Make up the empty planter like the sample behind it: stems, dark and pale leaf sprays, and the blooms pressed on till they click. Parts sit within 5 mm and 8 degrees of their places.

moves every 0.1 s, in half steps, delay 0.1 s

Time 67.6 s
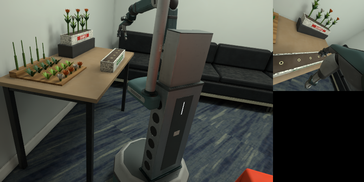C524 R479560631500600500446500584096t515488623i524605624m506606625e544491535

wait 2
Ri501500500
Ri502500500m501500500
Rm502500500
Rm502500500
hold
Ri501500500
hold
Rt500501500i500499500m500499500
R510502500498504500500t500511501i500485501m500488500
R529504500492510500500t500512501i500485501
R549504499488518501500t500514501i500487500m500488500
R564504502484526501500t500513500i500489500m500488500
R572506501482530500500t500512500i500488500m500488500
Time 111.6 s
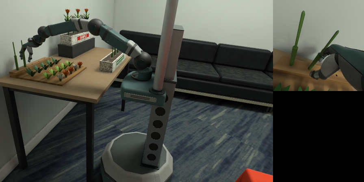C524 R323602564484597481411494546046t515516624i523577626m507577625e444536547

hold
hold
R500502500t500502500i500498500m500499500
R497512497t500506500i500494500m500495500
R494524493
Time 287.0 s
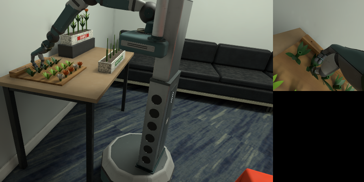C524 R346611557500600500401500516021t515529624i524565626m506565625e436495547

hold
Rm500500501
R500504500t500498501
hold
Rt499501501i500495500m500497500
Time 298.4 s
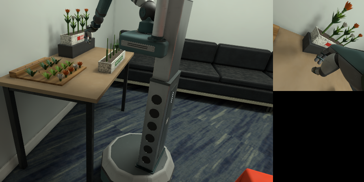C524 R405582649496600505431494572021t515529624i524564626m506565626e470463588

R407530430495480497500
R407532430495482497500
R407534430498482498500
R407534432498482498500
R407536432498482498500
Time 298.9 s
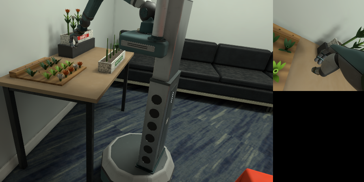C524 R382591631498600501420498559021t515529624i524564626m506565626e457473581

R407538432498482498500
R412540433500484498500
R424542441500486500500
R438540452500488502500
R458534466500492502500
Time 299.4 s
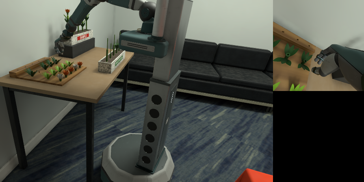C524 R359602614500600500411500546021t515529624i524564626m506565626e445492573

R472524477
R487514488500498500500
hold
hold
hold
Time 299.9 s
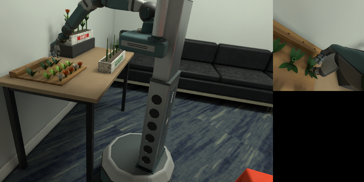C524 R355606611500600500410500544021t515529624i524564626m506565626e443497571

hold
R500514498
R499528496
R499534496
R500530498
R500516500
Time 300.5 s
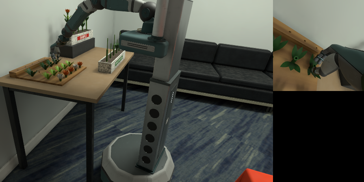C524 R355610610500600500410500544021t515529624i524564626m506565626e443501571

R500506500
Ri500501500
R500502500500500500500
hold
Rt500504500i500495500m500495500
hold
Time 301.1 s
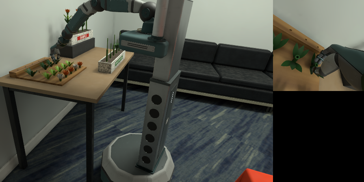C524 R355612610500600500410500544019t515530624i523564625m506564626e443503571

Rt500504500i500494500m500494500
Rt500504500i500494500m500494500
Rt500504500i500494500m500494500
Rt500499500i500494500m500499500
Rt500503499i500498499m500498498
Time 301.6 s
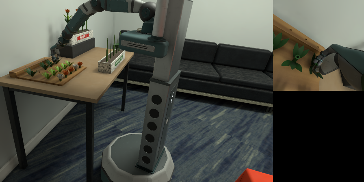C524 R355612610500600500410500544007t515534625i524555626m506557626e443503571

Rt500508498i499498499m500497498
R500496500t500508498i500500499
R502474502i500498499m500497499
R509450502m500496499
R532432507500504500500i499497499
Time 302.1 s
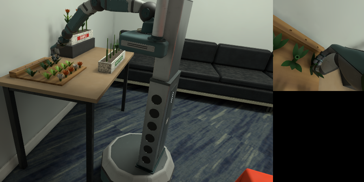C524 R355609611500600500410500544006t515535624i524555626m507557626e443498571

R556424512500506500500
R578426518500508500500
R588436519500510500500t501507498i499497499m499495498
R595444522500512498500t501508498i499496499
R597450524500512498500
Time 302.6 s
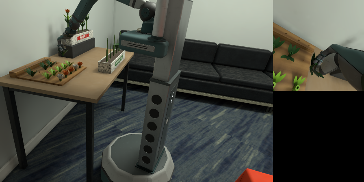C524 R372591614499600500414499550005t515535624i524555626m506556626e452472573

R599452523500512498500
R601454523500514498500i499496498
R602456525498514498500
R602456525500516498500
R602456525500516498500
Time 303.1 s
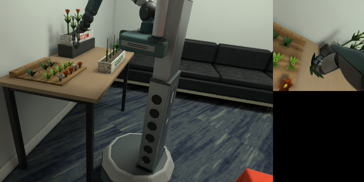C524 R398579620499600500420499560005t515535624i524554625m506556626e467454574

R603456522500516498500
R603458522500516498500
R603460522500518498500
R605460522500520498500
R607460521500520498500
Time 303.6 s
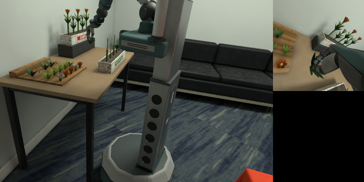C524 R421569625499600500429499570005t515535624i524554625m506556626e479443573

R607464521500520498500
R605470522500522500500
R595478520500520500500
R582486519500518498500
R560496513500512498500
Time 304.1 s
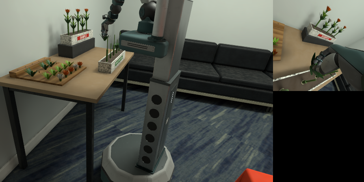C524 R447560629499600500443499582005t515535624i524554625m506556626e494433569

R541500509500508498500
R524502507500506498500t501506498i500498499m500496498
R516502507
R509502504
R504502501m500497498
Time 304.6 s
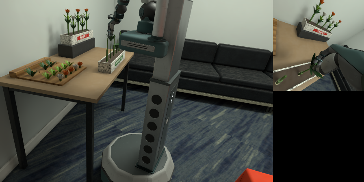C524 R457560632500600500449500586005t516535624i524555625m506556626e499432569

hold
R500500500
hold
hold
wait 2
R498514502504498499500
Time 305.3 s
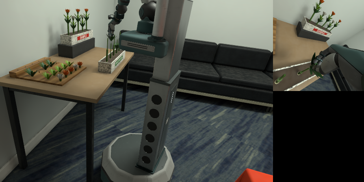C524 R458560632500600500449500586005t516535624i524555625m506556625e499432569

R498526502506494499500
R498526502
R498520500502498500500
R500516500
R500514500
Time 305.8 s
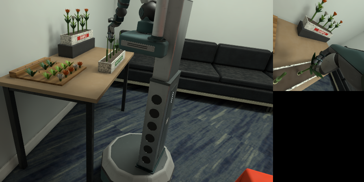C524 R457565632501600503447498585005t516535624i524555625m506556625e496435573

R500510500t500506498i499497499
hold
hold
R500500500
hold
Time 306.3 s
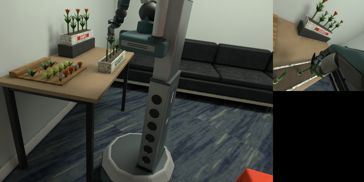C524 R457567632501600503447498585005t516536624i524555625m506556625e495436575

hold
hold
R500544500t500504499i499498500m500497499
R500586500t500501500i500499500m500499500
R500598500t500499500i500501500m500501500
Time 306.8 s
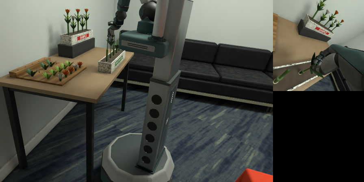C524 R457573632501600503447498585006t516535624i524555626m506556626e494438577

R500576500t500497500i500503500m500503500
R502542498t500495500i500506500m500505500
R500514500t500485500i500517500m500516500
Rt500489500i500514500m500513500
R500496500i500511500
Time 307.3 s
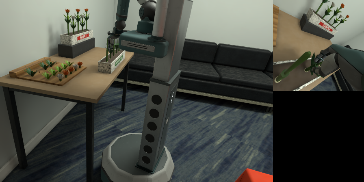C524 R457586633500600503447498585023t517529623i524565625m506568625e488449588

R502482498t498490501i500509501m500506500
R500466500t498490501i500509501m500504500
R496460501t498492501m500501500
R491464498500498502500t499499500i500501500
R483476496503496503500t500502500i500498500m500499500
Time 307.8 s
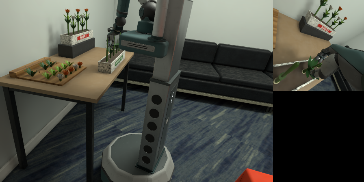C524 R457579632500600503447498585041t515518625i524575626m506574625e490445584

R475488497505496505500i500497500m500499500
R471500498505496505500
R471508498508496507500t500501500
R473516498508496507500
R477520497506498507500
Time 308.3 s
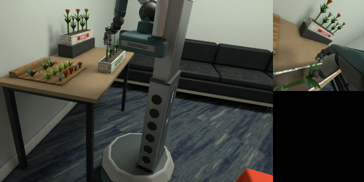C524 R449578632495600509444490582037t515521624i524572626m506573625e487445583

R480526502505498505500
R481528508505498505500
R483522518503500503500
R488512527500502502500
R495504534500504500500
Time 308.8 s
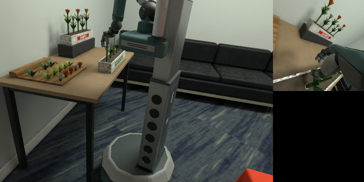C524 R445584635492599511444486582036t515521624i524572626m506572625e483451587

R501500533
R503498524500504500500
R505500513
R503500505
hold
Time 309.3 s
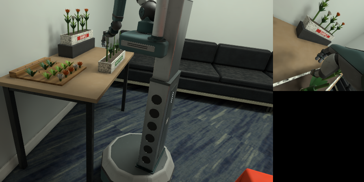C524 R445584641492599511446486583036t515521624i524572626m506572625e483453589

hold
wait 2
R495480495500498500500t500505500i500494500m500495500
R487460487500496500500
R474452477500492500500t500505500i500494500m500495500
R462458467500488500500t500504500m500496500
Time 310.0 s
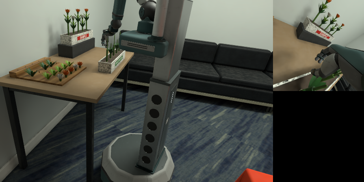C524 R443579639492599511445486582028t515525624i524567626m506568625e484448584

R441472454498484498500t500503499i500497499m500498499
R424490441495478497500t500502500i500499500m500498500
R414508435495476497500t500503499i500498499m500498499
R412524433495476497500t500506499i500497499m500497499
R414536433495478497500t500500501i500501500m500500501
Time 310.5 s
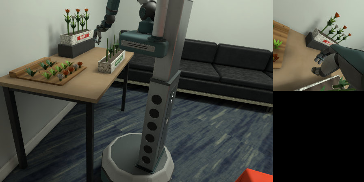C524 R426576625493599508431489572020t515529624i524564625m506564625e477447577

R416540435495478497500t500498501i500502501m500501501
R416544435495478495500
R414546435495478495500t500499500
R416546436497480495500
R418546436497480497500
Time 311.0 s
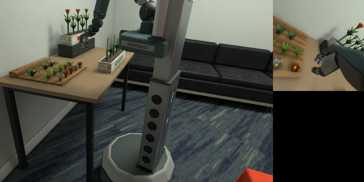C524 R407586610496600503419495558021t515529625i524565626m506565625e465455573

R418548436497480497500
R418550436497482497500
R425552441498484498500
R433552447500486498500
R450544460500490500500
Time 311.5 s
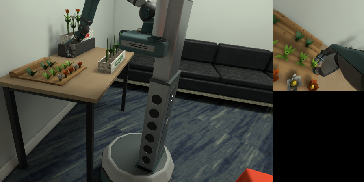C524 R387598595500600500410500544021t515529624i524565626m506565625e451468567

R470532474500494500500
R487516487
R495506495
R500500498500500502500
hold
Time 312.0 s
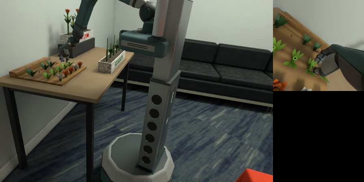C524 R379606589500600500408500539021t515529624i524565626m506565625e446476565

hold
R500500500
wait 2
R500514500
R500530500
R498536500
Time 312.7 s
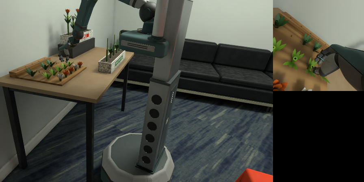C524 R379607588500600500408500539021t515529624i524565626m506565625e446477565

R498530500
R500516500
hold
hold
hold
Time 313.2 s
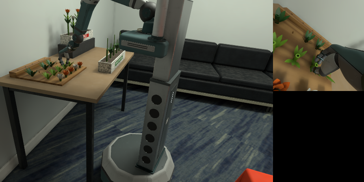C524 R379612588499600500408499539019t515530624i523564625m506565625e444482565

Rt500504500i500495500m500495500
hold
Ri500495500m500495500
Rt500504500i500494500m500495500
Ri500495500m500495500
Rt499502500i500494500m500494500
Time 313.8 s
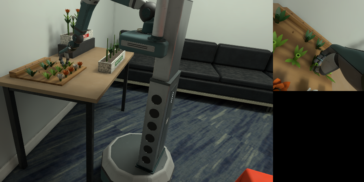C524 R379613588500600500408500539008t516534624i524557626m506558626e444482565

Rt500502499i500498499m500499499
Rt500507498i499498499m500498498
Rt501510497i499498499m500498498
Rm500497498
R500488500i499496498m500496498
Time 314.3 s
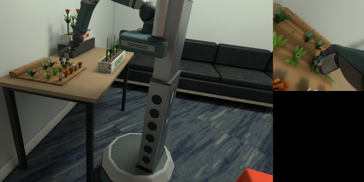C524 R379613588500600500408500539006t515536624i524556626m506557625e444482565

R502466502t501507498i499495498m500495498
R514444509500502500500
R533430519500506500500
R554426529500510500500
R568430538500512498500
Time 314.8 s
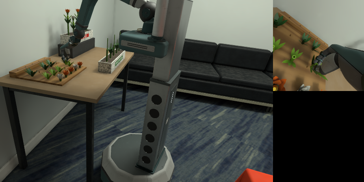C524 R384600591499600500409499541005t515536624i524555625m507557625e451468566

R577436544500514498500
R583442549500516498500
R585446551500518500500
R587448551500518500500
R587448551500520498500
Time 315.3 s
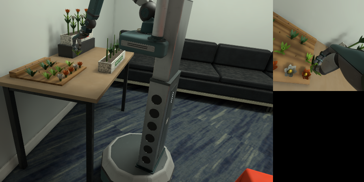C524 R404584603499600500416499554005t515536624i524555625m507557625e465452570

R587450551500520498500
R587450552500520498500
R589450552500520498500
R591450550500522500500
R591452550500522500500
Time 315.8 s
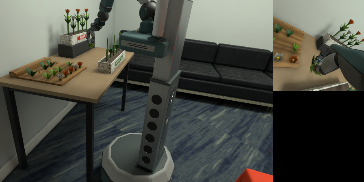C524 R426571615500600500427500568005t515536624i524555625m507557625e482439570

R591454552500524498500
R594458553500524498500
R589466550500522500500t502508498
R579478542500520498500
R561488536500516498500
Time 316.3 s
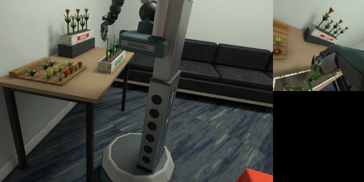C524 R449561627499600500443500582005t515536624i524555625m507557625e496433568

R542496525502510500500
R528502516502506500500
R519502510500504500500
R510502506
R505500503
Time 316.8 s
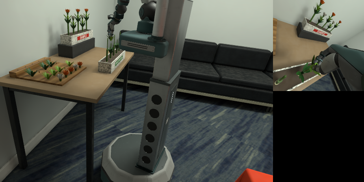C524 R457560632500600500449500586005t516536624i524555625m507557625e498432569

R502500502500500500500
hold
hold
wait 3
R502514500500502502500
R502528500501504504500
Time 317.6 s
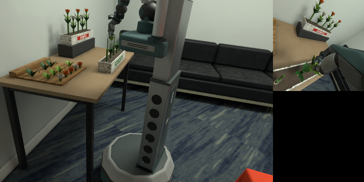C524 R457560632500600500450500586005t516536624i524555625m507557625e498433570

R502528500
R500520500
R500514500
R500512500
R500508500
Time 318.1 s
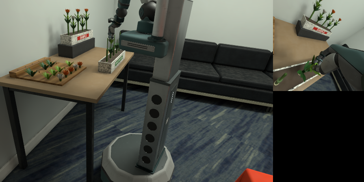C524 R458566632498600501451499587005t516536624i524555625m507557625e496435574

hold
R500500500
hold
hold
R500524500t501504499i500498500m500498500
R500548500t500499500i500499500m500499500
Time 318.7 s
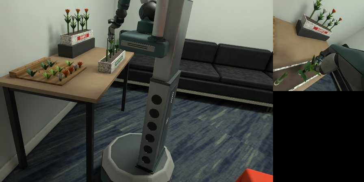C524 R458567632498600501451498587006t516536624i524555626m507557625e495437576

R500554500t500498500i500502500m500502500
R500544500t500496500i500504499m500504499
R502524500t500494499i500510499m500508499
Rt500494500
Rt500497500i500505500
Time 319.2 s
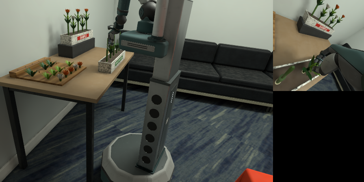C524 R458577632498600501451499587017t516530624i524562625m507562625e491443582

R500496500i500502501
R500480500t499499501m499501501
R500462500
R501456504500502502500
R504466509502502502500m500499500
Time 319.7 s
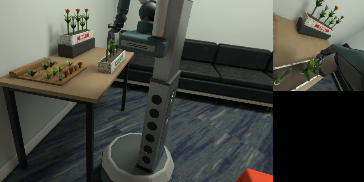C524 R458573632498600501451499587022t515528625i524565626m506566625e493440579

R506482519504502501500
R508496525507504503500
R506508527507504505500
R506518525509502504500
R506526525511502504500
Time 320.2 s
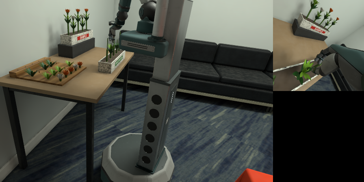C524 R459569637496600505454494588022t515529625i524565626m506565625e495439579

R503530524511502504500
R495530522507500503500
R485526516504498501500
R471516508502494500500
R463506500500492500500
